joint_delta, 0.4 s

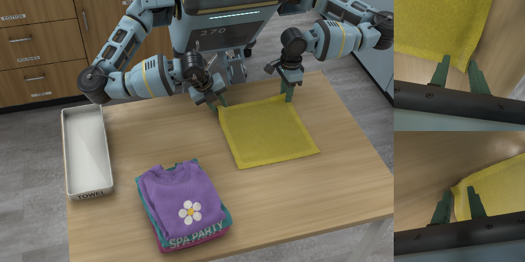R joints 89 47 -64 136 78 -80 81, 365 -93 813, 0 44 -90, -1 90 44, 28. L joints 115 43 -89 139 -105 92 6, 364 146 810, 13 0 -99, -99 0 -13, 33. Torso joints 316. Base. Camera 1327 -414 1828, -64 16 -75, 24 97 1

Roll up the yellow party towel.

R552492507503541427525506 L527509533490584509411507 B500500500
